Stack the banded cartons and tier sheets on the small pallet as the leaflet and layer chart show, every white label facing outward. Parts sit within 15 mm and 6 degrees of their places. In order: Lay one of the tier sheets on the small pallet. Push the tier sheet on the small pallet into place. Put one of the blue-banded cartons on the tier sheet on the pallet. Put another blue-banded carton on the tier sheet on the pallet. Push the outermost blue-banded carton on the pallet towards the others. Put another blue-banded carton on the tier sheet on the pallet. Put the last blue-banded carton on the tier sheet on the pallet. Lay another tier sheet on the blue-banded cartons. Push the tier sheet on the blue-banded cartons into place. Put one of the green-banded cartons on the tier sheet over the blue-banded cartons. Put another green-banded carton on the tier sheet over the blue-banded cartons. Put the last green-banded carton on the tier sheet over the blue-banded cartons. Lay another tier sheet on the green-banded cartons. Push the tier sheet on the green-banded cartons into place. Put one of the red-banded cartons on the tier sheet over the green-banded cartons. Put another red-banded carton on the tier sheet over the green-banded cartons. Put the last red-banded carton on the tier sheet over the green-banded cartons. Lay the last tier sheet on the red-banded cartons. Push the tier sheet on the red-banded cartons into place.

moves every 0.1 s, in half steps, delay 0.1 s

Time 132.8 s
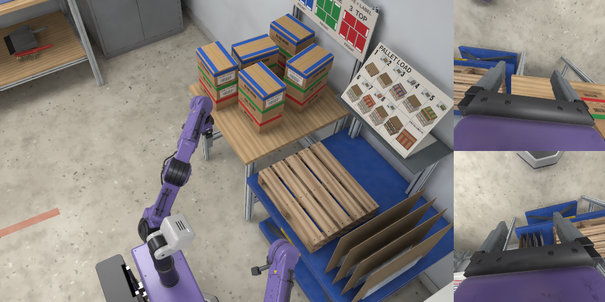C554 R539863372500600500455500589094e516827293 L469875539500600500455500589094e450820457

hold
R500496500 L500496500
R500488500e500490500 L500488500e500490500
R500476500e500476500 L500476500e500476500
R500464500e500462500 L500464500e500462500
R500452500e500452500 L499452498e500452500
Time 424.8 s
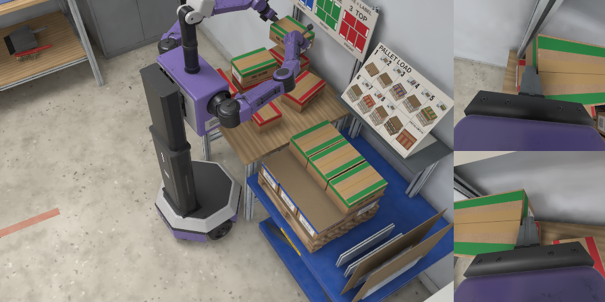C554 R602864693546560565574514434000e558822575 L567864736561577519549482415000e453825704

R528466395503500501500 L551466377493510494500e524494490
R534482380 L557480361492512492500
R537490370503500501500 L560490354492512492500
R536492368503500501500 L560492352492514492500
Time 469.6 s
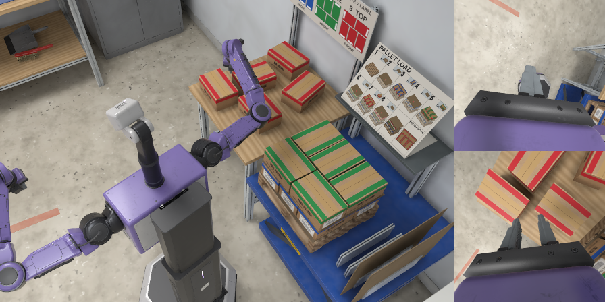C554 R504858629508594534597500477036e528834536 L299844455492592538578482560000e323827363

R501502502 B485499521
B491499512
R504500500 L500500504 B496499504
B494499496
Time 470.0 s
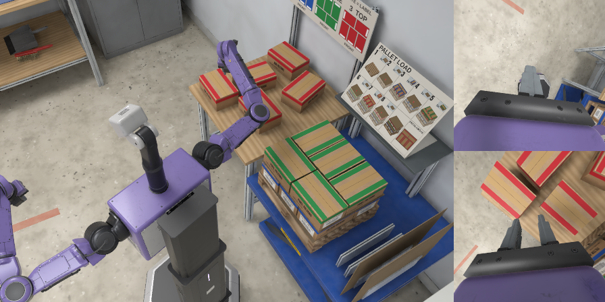C554 R499858628506594534598500482036e526834536 L302844444490592538575482564000e332827351

B485499485
B474500471
R508496492 L507496495 B465500455
R510498494 B456502442
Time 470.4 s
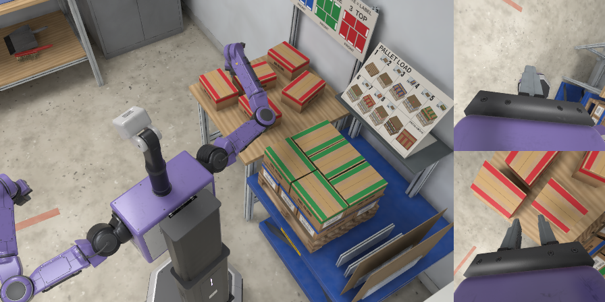C554 R516858618508594534597500476036e539834525 L309845446493592538578482560000e334827351

R507500497 B447503433
L501500502 B440504424
B435505420
R502496495 B431506414
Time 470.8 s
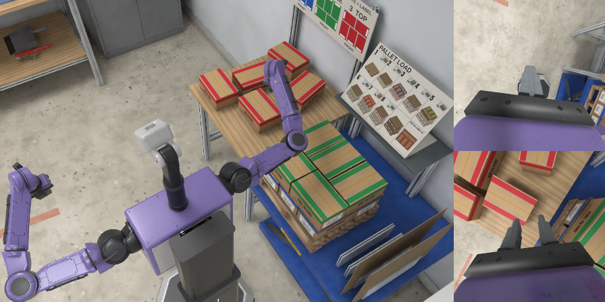C554 R559859589513594532592500461036e562835499 L327844453499592538587482547000e336827354

B427507412
R501498497500502500500 B426507412
L499500498 B426507414
B428507417
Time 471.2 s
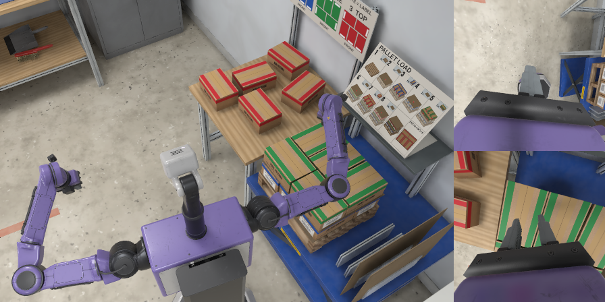C554 R619858526521594527578500437036e600835432 L359844458509592537596482521000e341826361

B430507421
B435506428
R496500502 B441505436
B448504445
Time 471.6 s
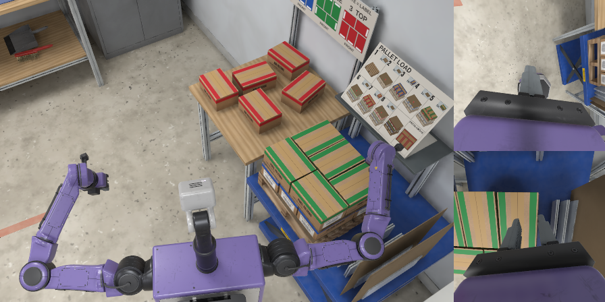C554 R653858465527594522562501422036e614835378 L385844454517592535598482500000e346826364

R496500506 L494502502 B456503453
R496500506 B466503464
B476502474
B486502486
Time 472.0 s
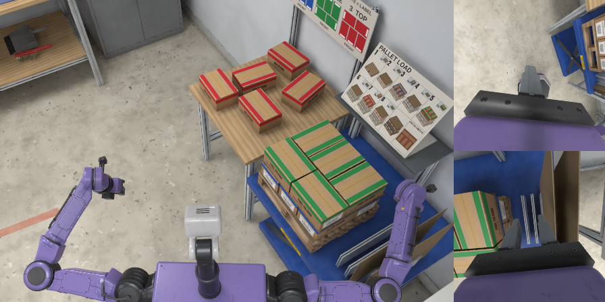C554 R665858431529594519553501415036e616835352 L397844450521592533598482489000e349827364

R498500510499498498500 L497504503
R497500508
hold
hold
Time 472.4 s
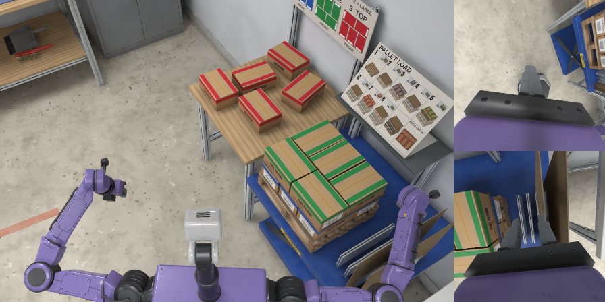C554 R665858429530594519553500415036e617834346 L397845449521592532598482489000e349827363

hold
hold
hold
hold
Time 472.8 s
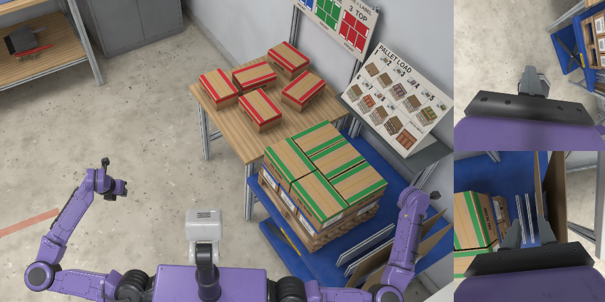C554 R666858428530594519553500415036e617834345 L398844449521592532598482488000e349827364

hold
hold
R498500490 B500500500
R496500480500502500500
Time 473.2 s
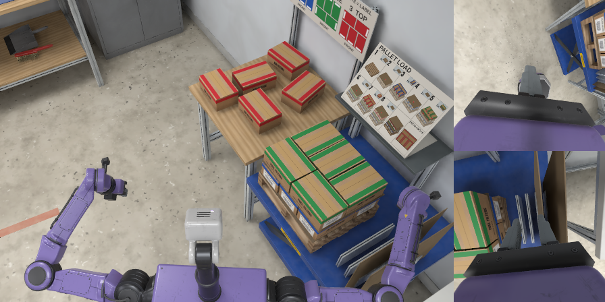C554 R666858427530594519553500415036e617835345 L398844449521592532598482488000e349827364

R492502460500504500500 L498500501
R490506444
R489518442498504501500 L498498501
R491534452499504503500
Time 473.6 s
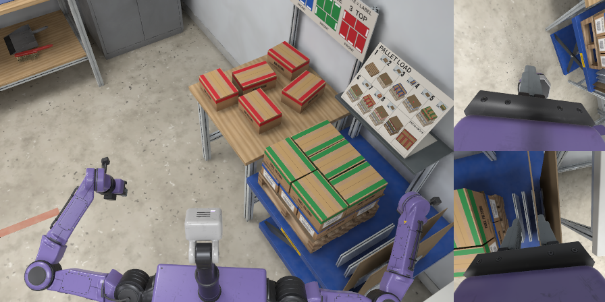C554 R664859420530594518551500414036e616842340 L398844449521592532598482488000e349827364

R495550472 L501500502
R496560486
R498562496
R499558498 L500500500
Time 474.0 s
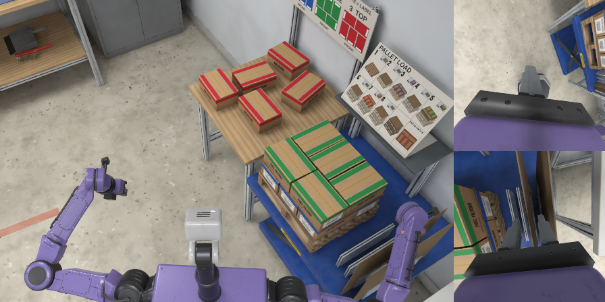C554 R663868416529594517550500413036e614848336 L398844450521592532598482488000e349827364

R500546500
R500532500
hold
hold
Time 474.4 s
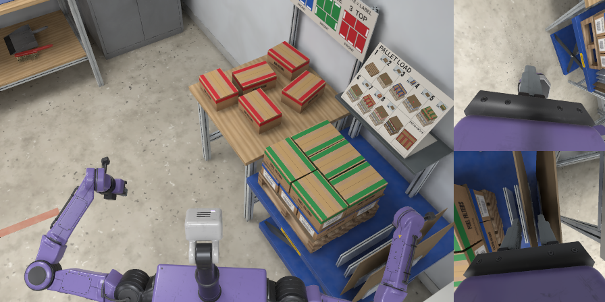C554 R664874416529594517550500413036e613850335 L398844450521592532598482488000e349827364

hold
R500500500500500500476
hold
hold
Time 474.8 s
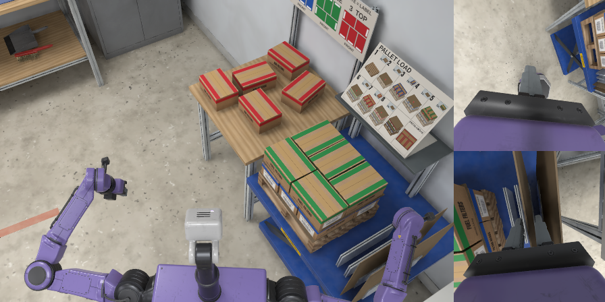C554 R663875416529594517550500413012e613850335 L398844450521592532598482488000e349827364

hold
R500500500500500500488
hold
hold
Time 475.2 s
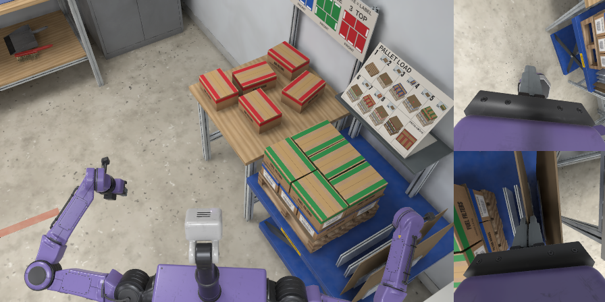C554 R664875416529594517550500413006e613850335 L398844450521592532598482488000e349827364

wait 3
R499490498
R499476498
R500450500
R500426500
R498404501
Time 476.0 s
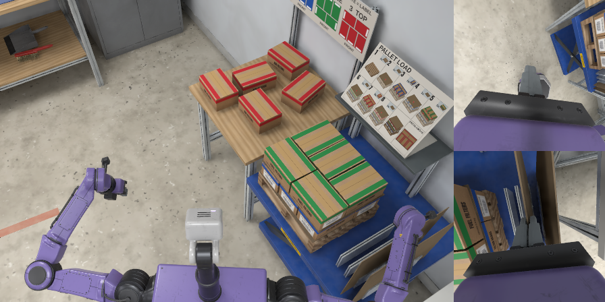C554 R664868416529594517550500414006e614848336 L398844450521592532598482488000e349827364

R498390501
R498382501
R495380504499500498500
R484386513496496495500
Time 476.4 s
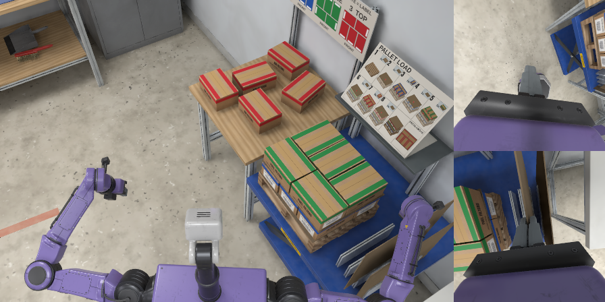C554 R663850416529594517550500413006e616839340 L398844450521592532598482488000e349827364

R470394526491492495500
R449406545487488490500
R432414561482484488500
R417422571480480482500
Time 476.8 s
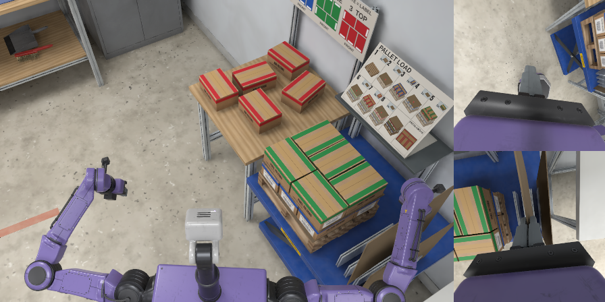C554 R657833422533594513555492417006e617827348 L398844449521592532598482488000e349827364

R410424576478478483500
R408426580479476481500
R408426580479476481500
R408426580481476480500
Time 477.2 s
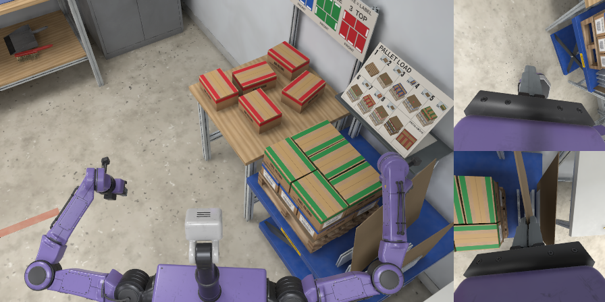C554 R642821435541591505564476427006e613813360 L398844450521592532598482488000e349827364

R408426580481476480500e448408572
R407428578483476479500e439408567
R405432574482474477500e431414563
R401448563484472476500
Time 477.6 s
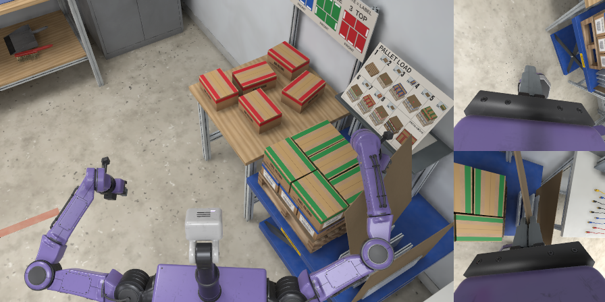C554 R626809449551586502569460440006e604798372 L398844450521592532598482488000e349827364

R395464550484470476500
R388490534486466476500e463462520
R383510521486464476500e472470512
R379526511485462474500
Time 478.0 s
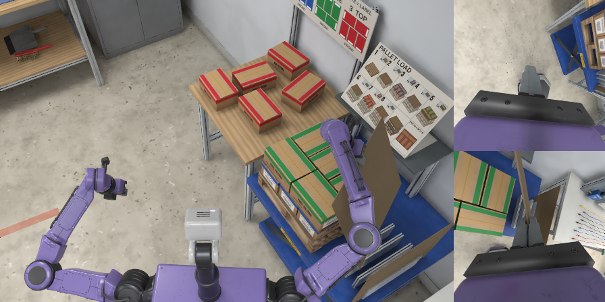C554 R608806456562578505572446457006e596790377 L398844450521592532598482488000e349827364

R377532506485462474500
R374536505487460473500
R377536506488460472500
R388534512491460473500
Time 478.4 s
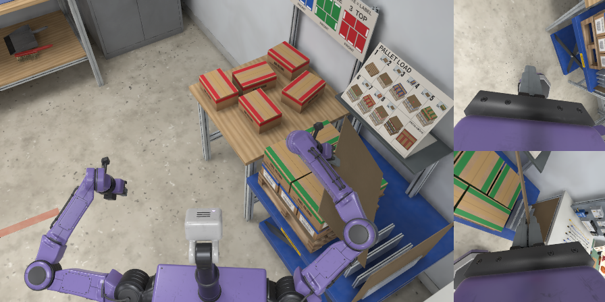C554 R590810457571570513570433476006e594788379 L398844450521592532598482488000e349827364

R405532522494460474500
R434530540496458476500
R463530557499456477500
R491526571500454478500
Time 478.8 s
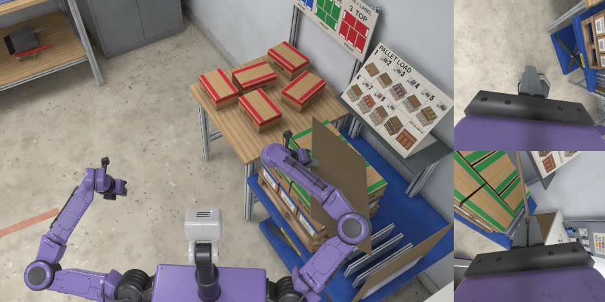C554 R574816463576558530562421496007e590788384 L398844450521592532598482488000e349827364

R507526579500454480500
R514526581502456480500
R511532578505456476500
R499548565508460473500e523552514
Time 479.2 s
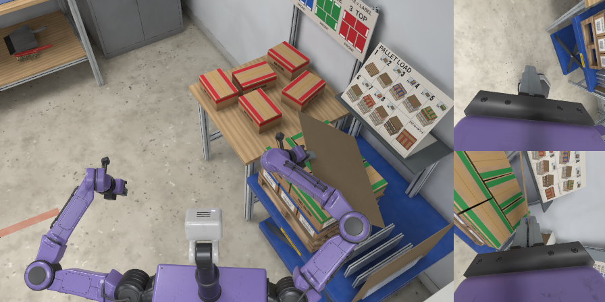C554 R575821476572549550551415511007e593795387 L398844450521592532598482488000e349827364

R484564550510466468500e514548518
R467586531513472464500
R453602517515478459500
R443614509517480458500
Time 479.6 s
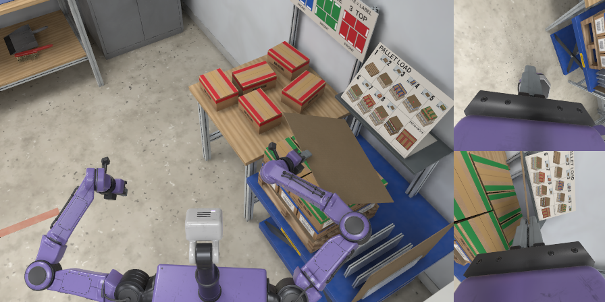C554 R571834483569531565531406512007e594802391 L398844450521592532598482488000e349827364

R440618506517482458500
R443618504517482463500
R449618502517484467500
R461610501513488475500e437542561
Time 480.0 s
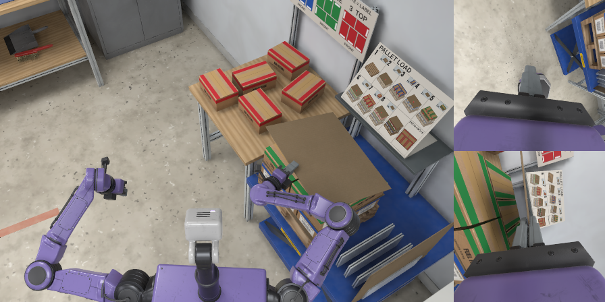C554 R561854484567509574508400504007e584806402 L398844450521592532598482488000e349827364

R474598500510492483500
R487574499
R495550498
R497526499
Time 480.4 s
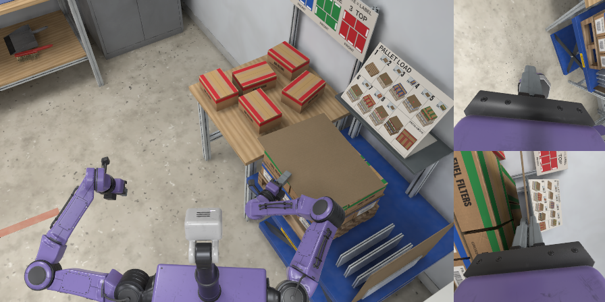C554 R558868484564501577501400500007e577812409 L398844450521592532598482488000e349827364

R500510500499500498500
hold
hold
R500506500501498497500
R500514500
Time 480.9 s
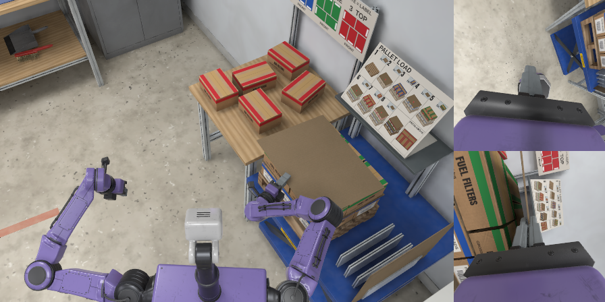C554 R558869484564501577500400501007e577813409 L398844450521592532598482488000e349827364

R501532502502496499500
R499546503502496499500
R499558503500496500500
R500562500
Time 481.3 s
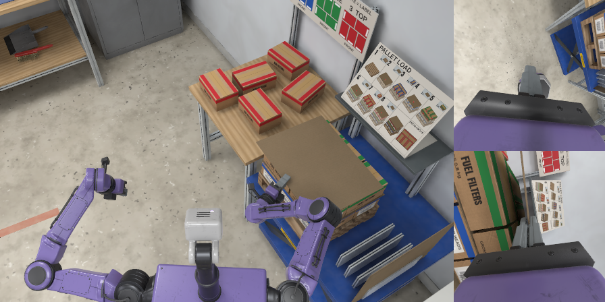C554 R558875484563500578500400500007e575817411 L398844450521592532598482488000e349827364

R500554500
R500544500
R500530500
R500520500500500500517
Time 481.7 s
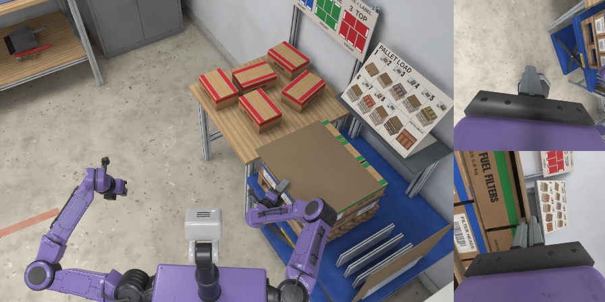C554 R558884484562500578500400500006e573822413 L398844450521592532598482488000e349827364

hold
hold
hold
R499500498
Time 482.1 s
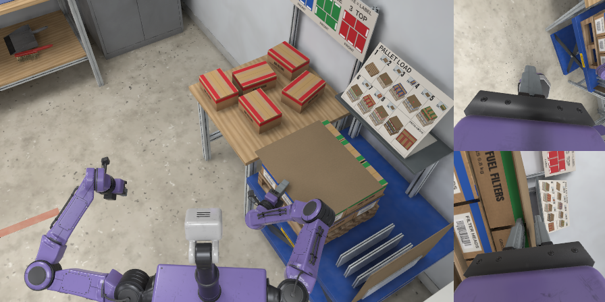C554 R558885484562500578500400500024e573823413 L398844450521592532598482488000e349827364

R493500494
R484500492
R466500486
R454500482
R456500482
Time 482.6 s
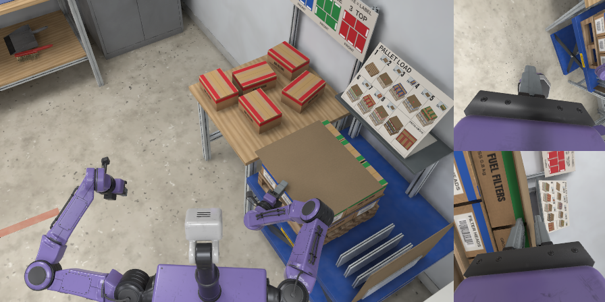C554 R555885483562500578500400500024e571823414 L398844450521592532598482488000e349827364

R465500484
R481500491
R491500495
hold
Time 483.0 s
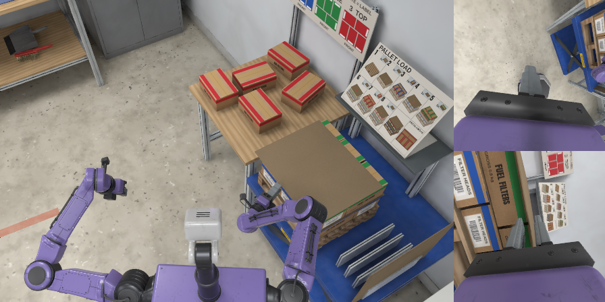C554 R549885480562500578500400500024e566822415 L398844450521592532598482488000e349827364

hold
hold
R500500500500500500476
hold
hold
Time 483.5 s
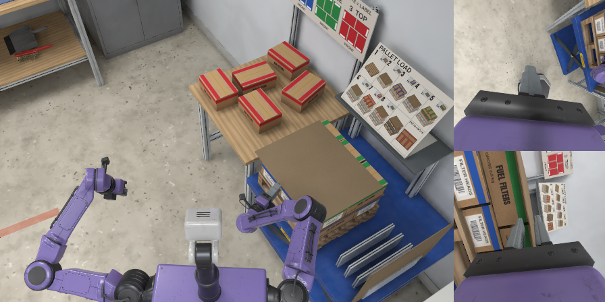C554 R549885480562500578500400500000e565822415 L398844450521592532598482488000e349827364

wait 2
R503498501
R506494504e516504496
R512494508e519502494
R520494511
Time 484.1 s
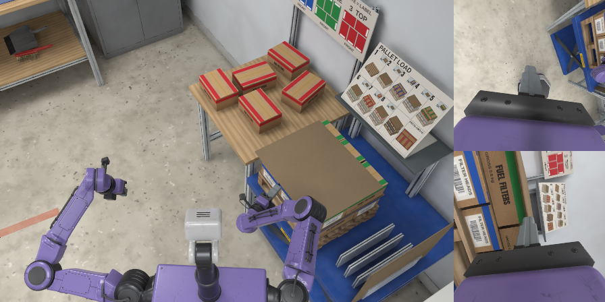C554 R549885481562500578500400500000e567823415 L398844450521592532598482488000e349827364

R526496515
R529498518
R529500518
R531500517
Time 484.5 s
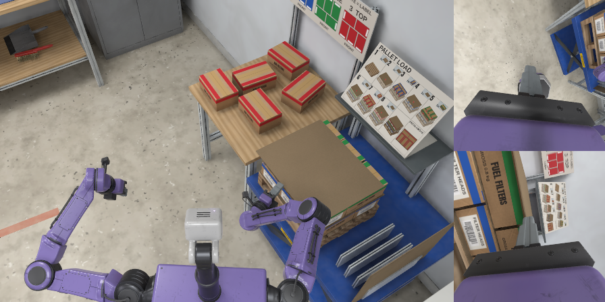C554 R553884483562500578500400500000e570823414 L398844450521592532598482488000e349827364

R531500517
R531500517
R523500514
R517500510
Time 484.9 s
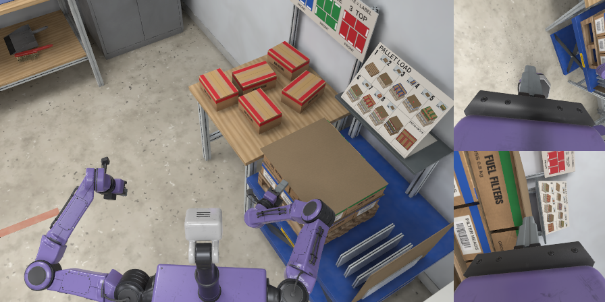C554 R558884486562500578500400500000e574824412 L398844450521592532598482488000e349827364

hold
hold
R501500502
hold
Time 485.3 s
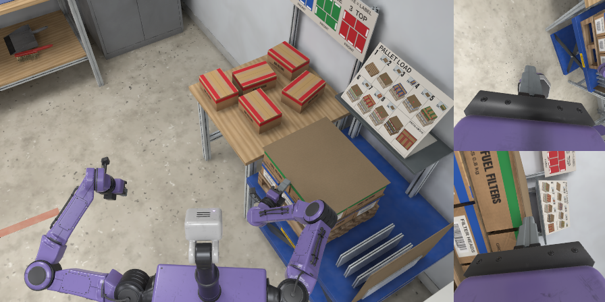C554 R560884487562500578500400500000e574824412 L398844450521592532598482488000e349827364

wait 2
R494494496
R486488493499500503500 L501500502
R474480489498502505500 L505504507
R464478491493506509500 L511510515503500501500
R458484498490510517500 L518520527504500500500
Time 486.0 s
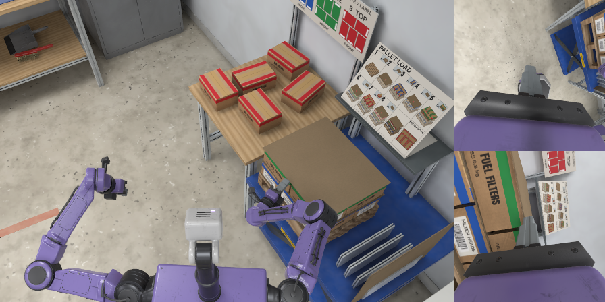C554 R557882486562501578501400501000e573822412 L398845450521592532598482488000e349826365

R457492507485514526500 L525528539506502500500
R459502517483518533500 L533534549506502498500
R462508522481520538500 L538538556507502497500
R461514527482518540500 L541542561507502497500
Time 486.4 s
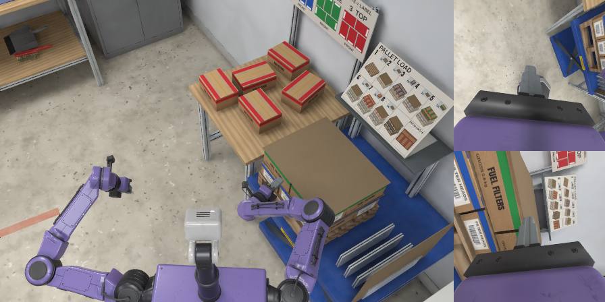C554 R550881487567517572516402508000e571823413 L402849457522591535597482487000e350823369

R462514529483518542500 L541544563508500499500
R460514530484516544500 L541544563508502499500
R462514529484516546500 L541544563510502498500
R461514527486516545500 L541544563510502498500
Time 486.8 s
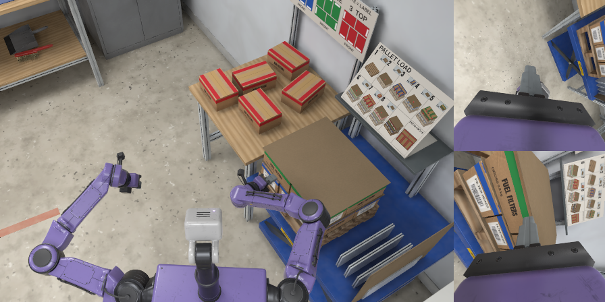C554 R544883492568540562540410514000e569828415 L409857467522590538597482485000e353819377

R460514528489514546500 L542544565510500498500
R458514530491514545500 L543544567510500498500
R458514530491512547500 L545544566509502496500
R461514531494512548500e484536504 L545546566509502496500
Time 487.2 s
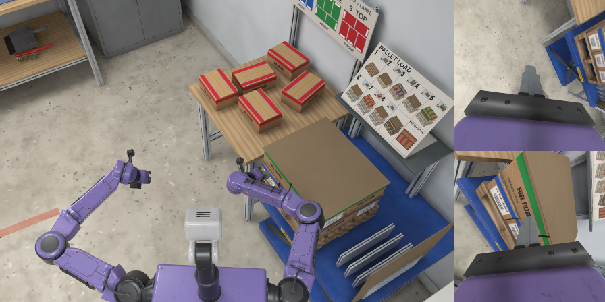C554 R537886497560561552564424515000e566832416 L416864478523588542597482484000e358816386

R460516530496510547500e489540500 L545546566510502498500
R458516530498510548500e487538501 L546546568510502498500
R458516530500510548500 L546546570510502498500
R457516533501508549500 L547548571510502498500
